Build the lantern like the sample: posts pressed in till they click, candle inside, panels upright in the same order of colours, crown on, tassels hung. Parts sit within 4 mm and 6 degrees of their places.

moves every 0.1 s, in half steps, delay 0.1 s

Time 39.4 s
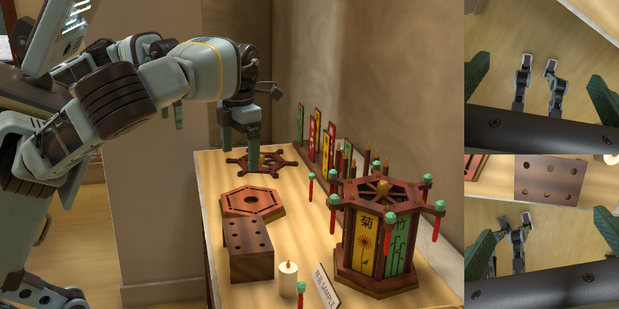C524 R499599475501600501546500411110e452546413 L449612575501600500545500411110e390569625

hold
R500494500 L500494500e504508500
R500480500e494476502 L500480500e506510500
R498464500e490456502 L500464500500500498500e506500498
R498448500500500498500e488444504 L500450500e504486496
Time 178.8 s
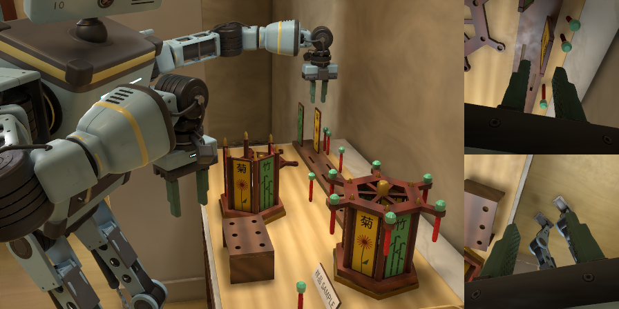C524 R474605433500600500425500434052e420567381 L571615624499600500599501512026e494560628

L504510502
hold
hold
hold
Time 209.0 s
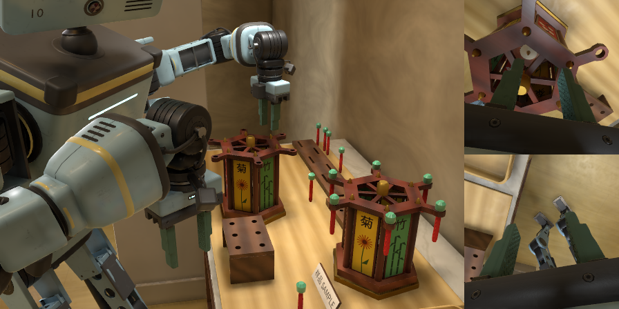C524 R477605397500600500424500435052e422567345 L523603535499600500555500416037e488561603

L600532521502462498500
L590554519502462498500
L568578515502460498500
L550592511500460498500
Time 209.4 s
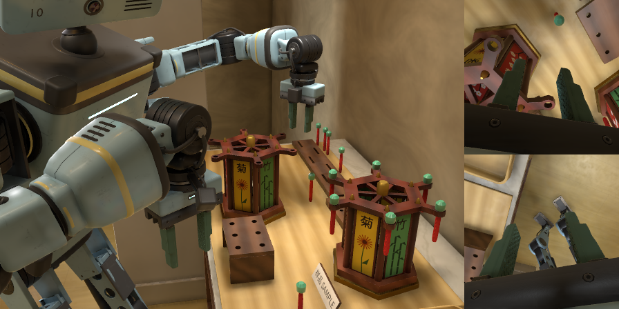C524 R477605397500600500424500435052e422567345 L544609539499600500576501435037e494561597

L532602508500462498500
L520602506500464498500
L508586502502472498500e508518492
L502562500500482498500
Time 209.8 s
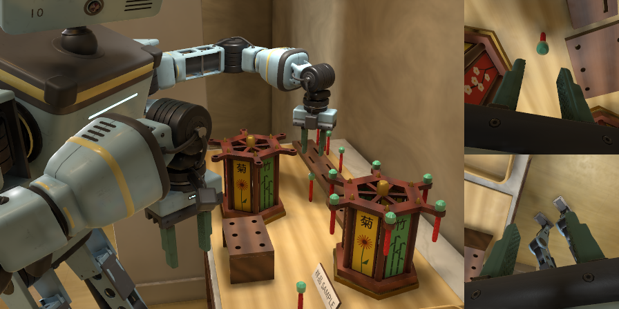C524 R477605397500600500424500435052e422567345 L552629541499600500591501459037e497567595

L500532500500490498500
hold
hold
hold
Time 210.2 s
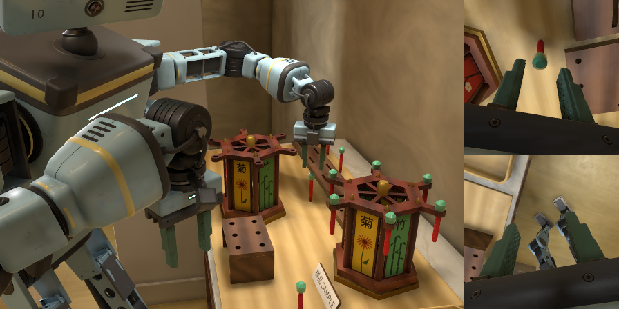C524 R477605397500600500424500435052e422567345 L553638541500600500595500468037e498569594

L498534500
L496560500500500500477
L496548500
L498516500
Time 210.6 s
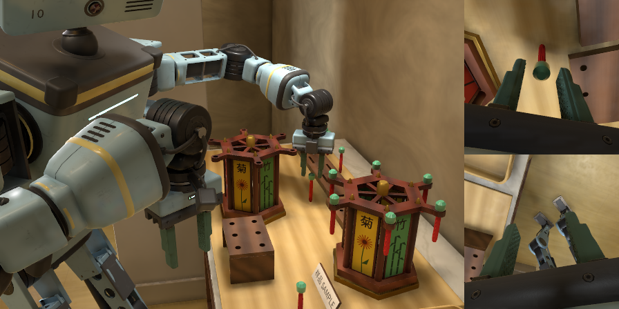C524 R477605397500600500424500435052e422567345 L552646541500600500595500468029e498571593

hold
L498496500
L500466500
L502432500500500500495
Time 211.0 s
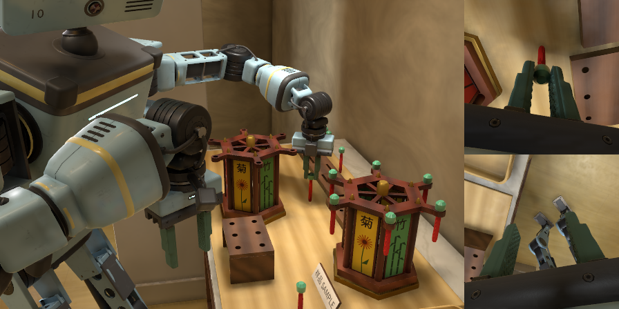C524 R477605397500600500424500435052e422567345 L552645541500600500595500468018e498571593

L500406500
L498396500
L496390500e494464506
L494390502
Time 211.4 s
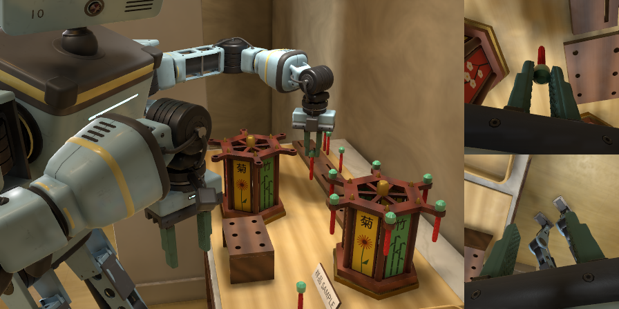C524 R477605397500600500424500435052e422567345 L552625541500600500595500468018e497567595

L492390504
L488392504
L482394506
L476398510
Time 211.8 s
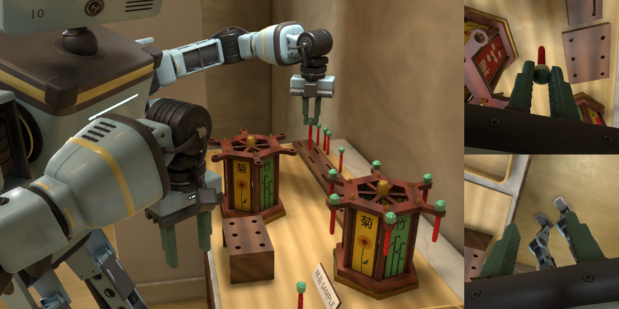C524 R477605397500600500424500435052e422567345 L549601542500600500595500468018e495560596

L462420518
L448448523
L434482527
L430508529498500502500
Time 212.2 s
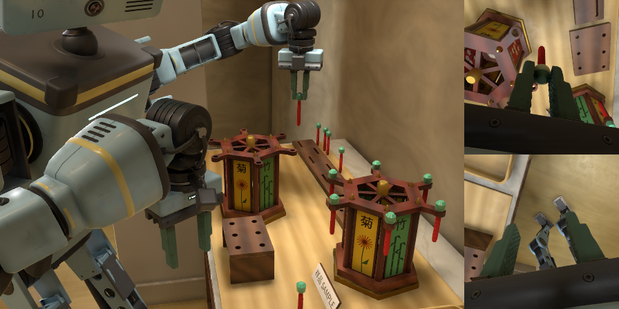C524 R477605397500600500424500435052e422567345 L540586546501600500595499468018e492557599

L450526521
L476536510
L494526502
hold
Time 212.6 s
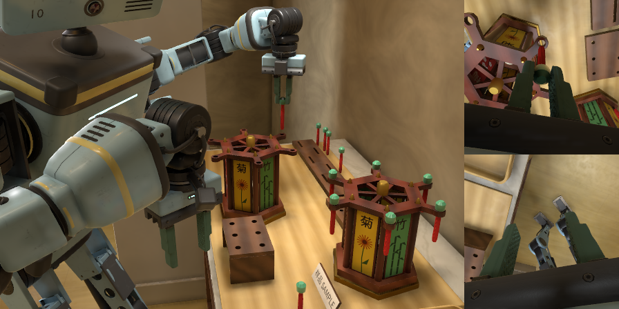C524 R477605397500600500424500435052e422567345 L531592550500600500595500468018e484560606

L500500500
hold
hold
hold
L502504500
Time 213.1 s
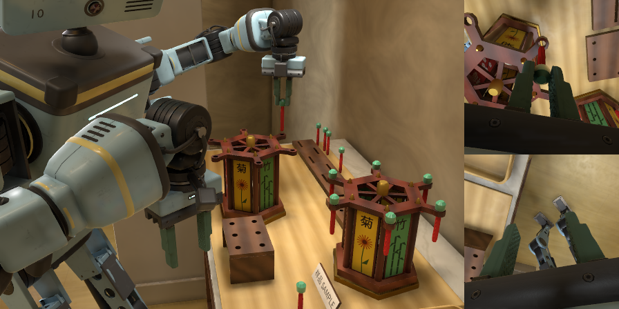C524 R477605397500600500424500435052e422567345 L531592550500600500595500468018e483561607

L504506502
L502508502
L500510502
L500514500
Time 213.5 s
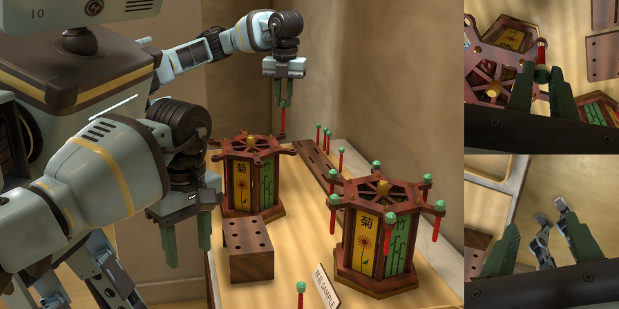C524 R477605397500600500424500435052e422567345 L532593550500600500595500468018e483561607

L500518500
L500532500
L500546500
L500558500
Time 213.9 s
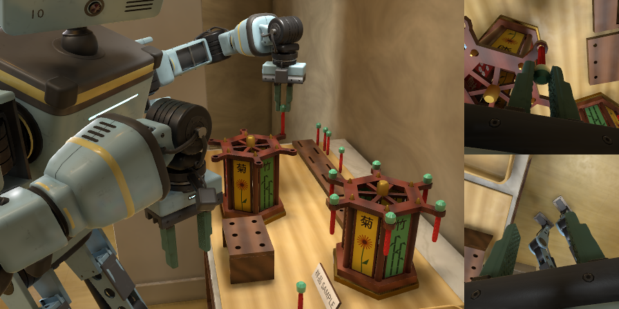C524 R477605397500600500424500435052e422567345 L532598550500600500595500468018e482562607

L500560500
L500556500
L500546500
L498528500
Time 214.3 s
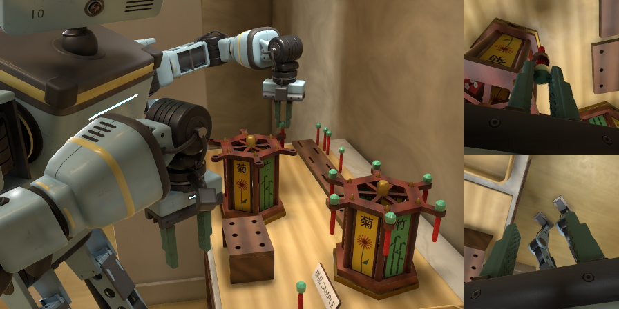C524 R477605397500600500424500435052e422567345 L532610550500600500595500468018e481565608

hold
L500500500
hold
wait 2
L500500500500500500516
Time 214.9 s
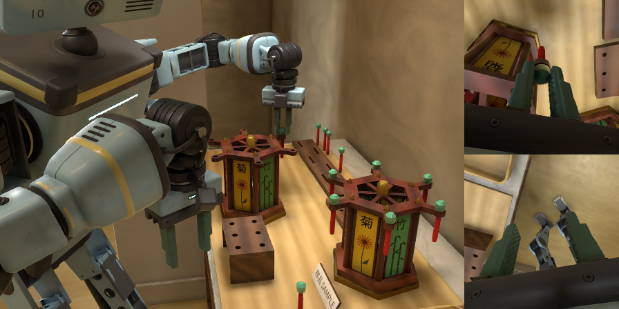C524 R477605397500600500424500435052e422567345 L532614550500600500595500468018e481565609

hold
hold
hold
L500486500e502492500
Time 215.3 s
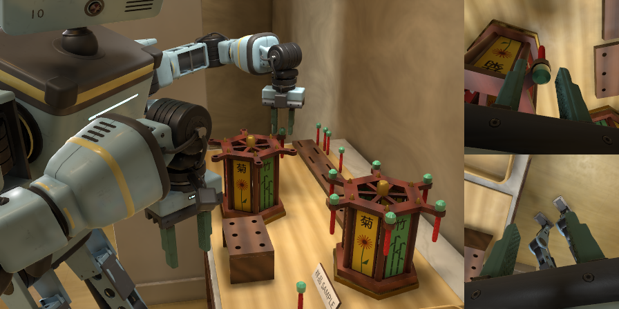C524 R477605397500600500424500435052e422567345 L532614550500600500595500468034e481565609

L500464500e502486500
L500454482
L499464452
L499478422
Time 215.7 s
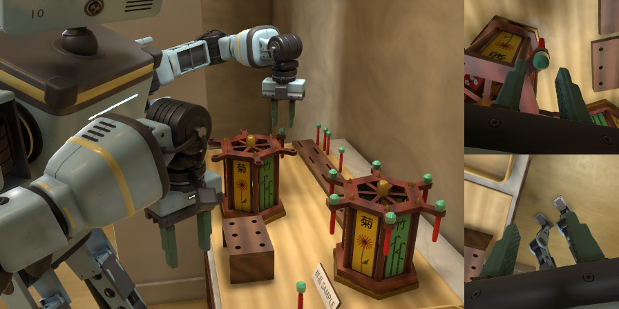C524 R477605397500600500424500435052e422567345 L531607548500600499595500468034e482563608

L499488402
L497492390
L497494388e567478429
L497496388500500500500e563474423
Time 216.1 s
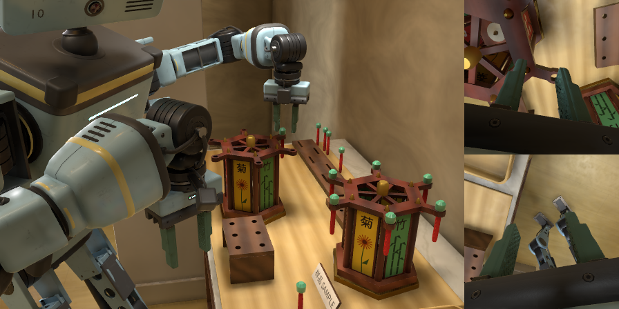C524 R477605397500600500424500435052e422567345 L531604526500600500595500468034e494560597

L497498388
L497498388
L497500390
L497500390500500500504
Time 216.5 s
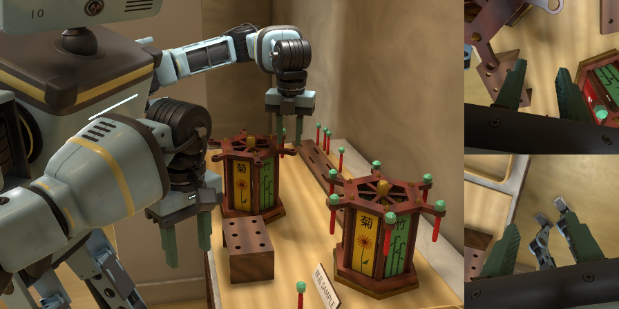C524 R477605397500600500424500435052e422567345 L530603502499600500595501468034e507555579

L497500388
L497500388e529488398
L499504388e521488398
L499506390
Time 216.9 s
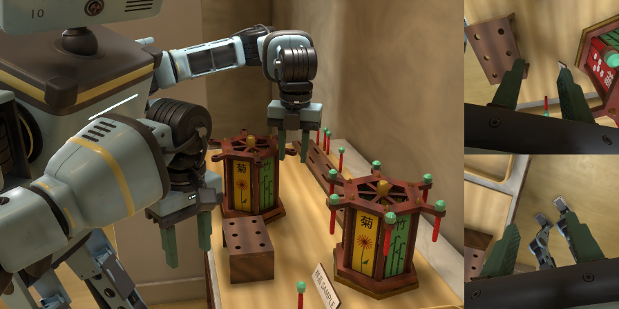C524 R477605397500600500424500435052e422567345 L529604478499600501595501468038e515553557

L497512390
L497516390
L497522392
L497530394
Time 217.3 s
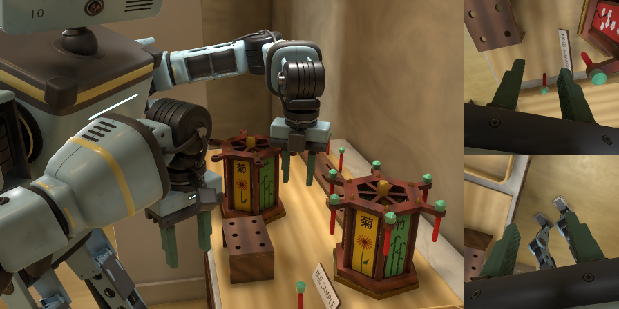C524 R477605397500600500424500435052e422567345 L528606454499600501595501468038e517553534

L497538396
L497552402
L499566412
L501580428
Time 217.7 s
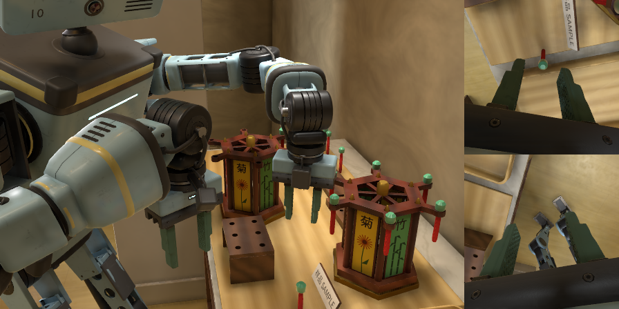C524 R477605397500600500424500435052e422567345 L527616433499600501595501468038e513559511

L501590446
L500588466498500496500
L502572486
L502546498
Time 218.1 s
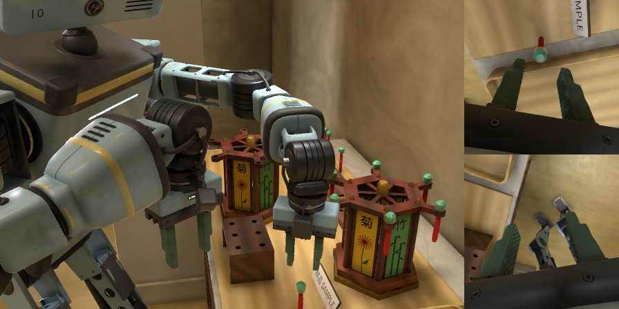C524 R477605396500600500424500435052e422567345 L526634422500600500595500468038e507569497

hold
L500504500500502500500
hold
hold
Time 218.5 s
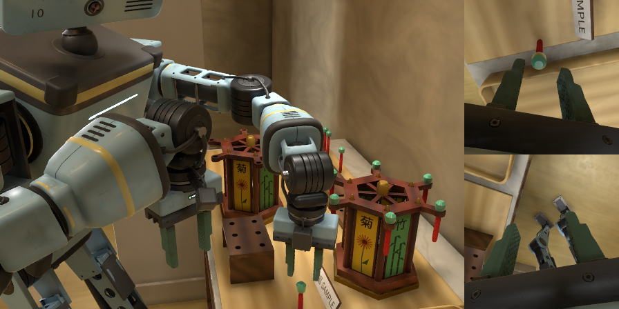C524 R477605397500600500424500435052e422567345 L526638422500600500594500467038e507572497

L498532500
L494560500500498500476
L494548500
L500514500500500500500
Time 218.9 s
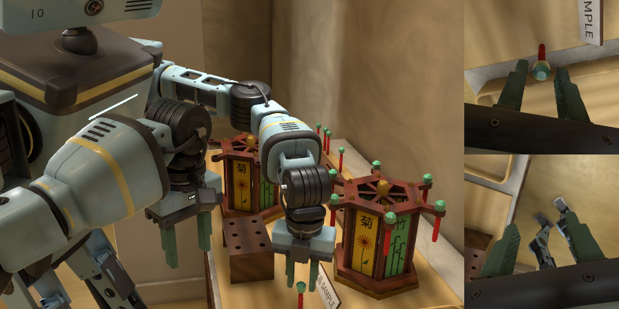C524 R477605397500600500424500435052e422567345 L525646422500600500595500468024e506576496

L500500500
L498496500
L500466500500500500495
L500432502
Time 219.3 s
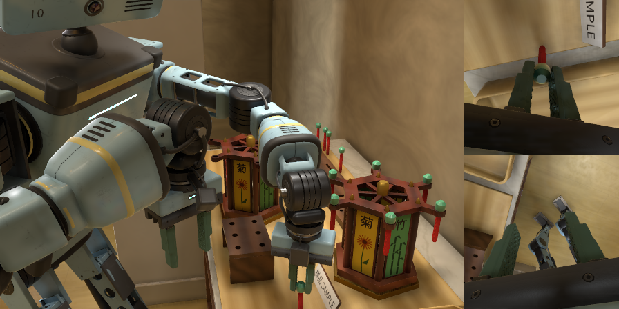C524 R477605397500600500424500435052e422567345 L525645422500600500595500467018e506577496

L500408504
L498398510
L498392514
L496394522
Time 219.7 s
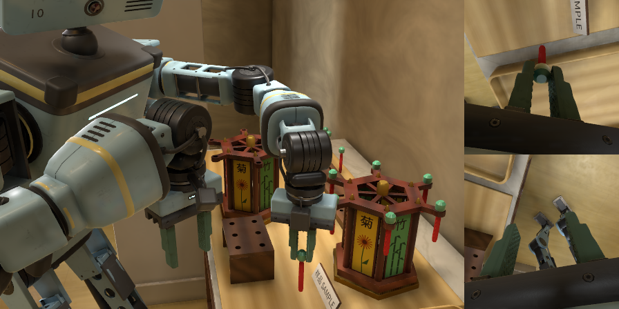C524 R477605397500600500424500435052e422567345 L525625424500600500595500468018e508567499

L494398530e510434534
L494400540e512440542
L491406552e513450552
L489416562e513454564
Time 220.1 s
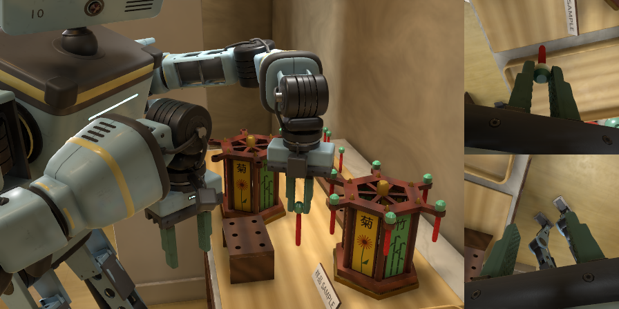C524 R477605396500600500424500435052e422567345 L524603431500600500595500467018e511554506

L485426576
L483442588
L481458596
L481474602
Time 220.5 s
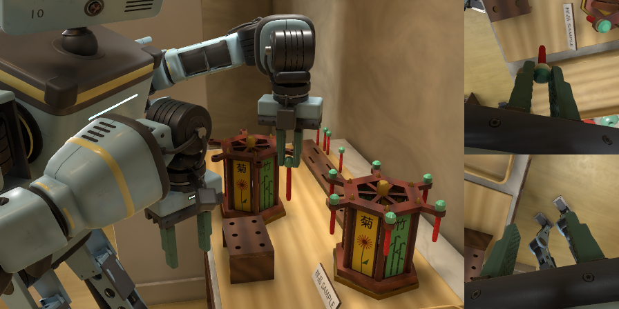C524 R477605397500600500424500435052e422567345 L521588448501600500595499467018e514545522

L481486604
L481496606
L479502608
L479504608
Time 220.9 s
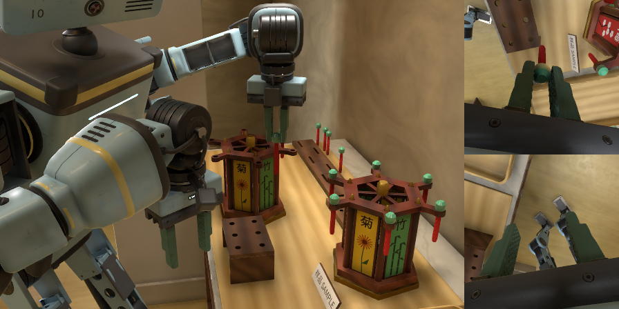C524 R477605397500600500424500435052e422567345 L517586470501600500595499467018e515544544

L479504608500500502500e479512606
L479508606e471510604
L481512598
L485518584
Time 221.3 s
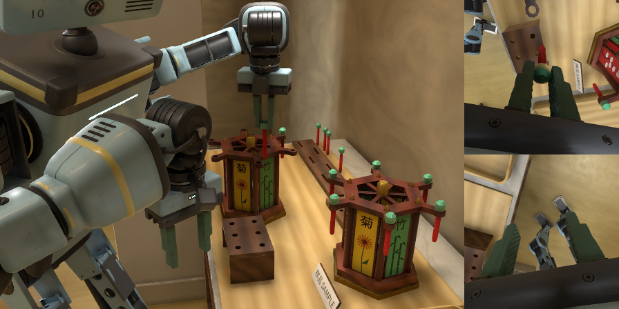C524 R477605397500600500424500435052e422567345 L513587493500600499595500468018e511547567

L491524552
L496530524
L498522506
hold
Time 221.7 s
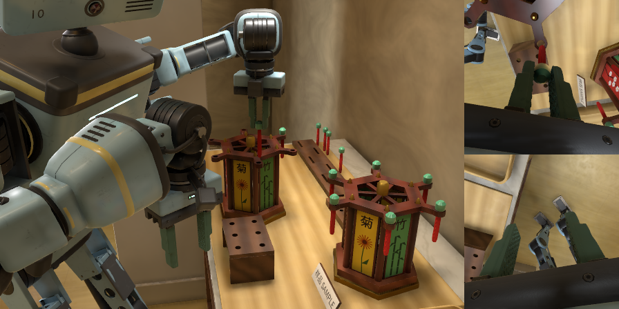C524 R477605397500600500424500435052e422567345 L511592503500600500595500468018e506551579

hold
hold
L500502500
L500506500
L500510500
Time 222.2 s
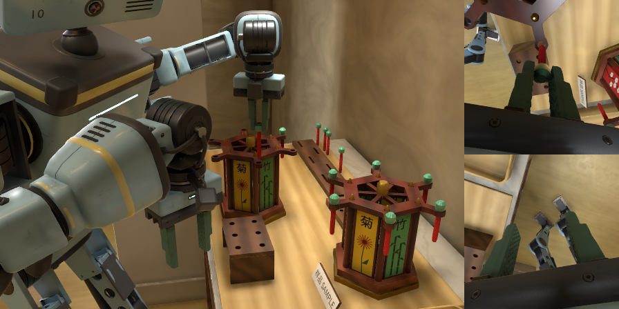C524 R477605397500600500424500435052e422567345 L511593503500600500595500467018e506551579

L500510500
L500512500
L500518500
L500532500
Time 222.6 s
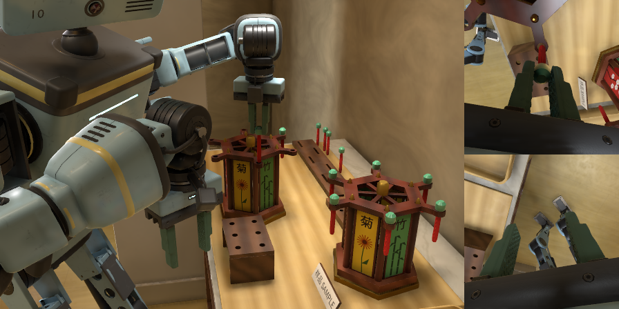C524 R477605397500600500424500435052e422567345 L511595503500600500595500467018e507552579

L500546502
L500558502
L500560500e500520506
L500556500
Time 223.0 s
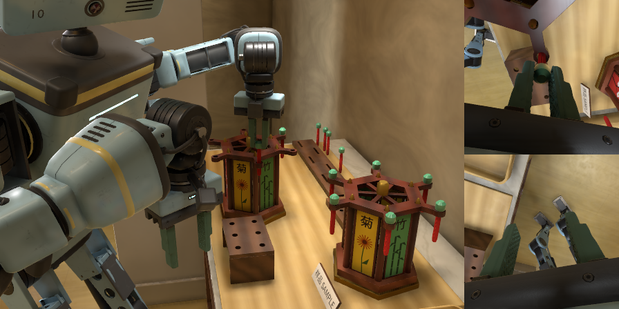C524 R477605397500600500424500435052e422567345 L511606503500600500595500467018e507557580

L498546500
L498530500
hold
hold
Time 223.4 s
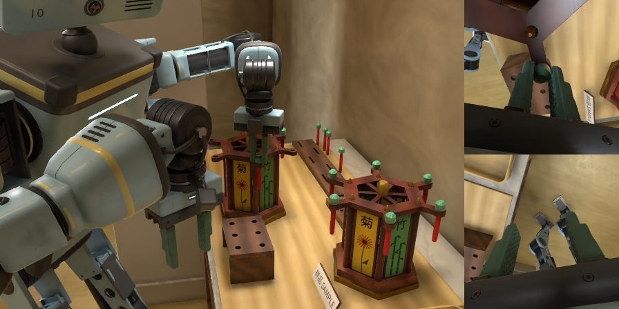C524 R477605397500600500424500435052e422567345 L511614503500600500595500467018e507560581

hold
L500500500500500500516
hold
hold
hold
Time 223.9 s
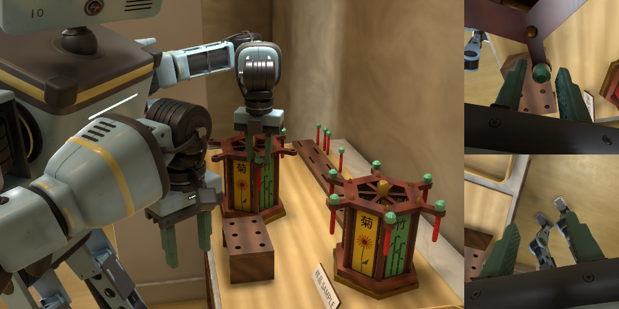C524 R477605397500600500424500435052e422567345 L511614503500600500595500467034e507560581

L500488500
L500466500
L502450500
L500448500
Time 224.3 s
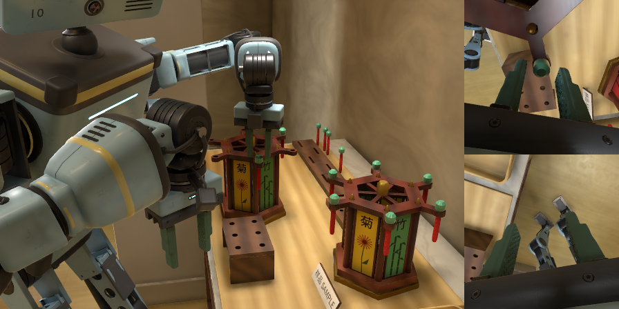C524 R477605397500600500424500435052e422567345 L511609503500600500595500467034e507559581

L500460498
L500482500
hold
hold
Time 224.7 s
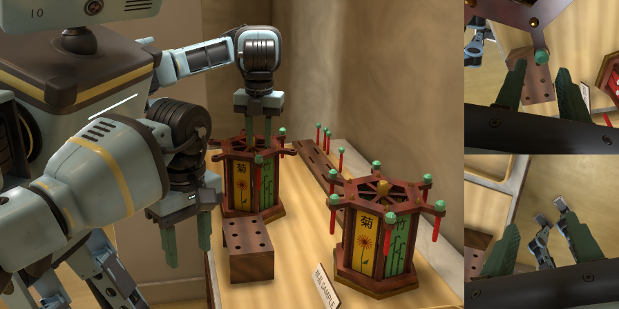C524 R477605397500600500424500435052e422567345 L511603503500600500595500467034e507556580

L500500500
B499502500
B497505499
B494510497
B491515495
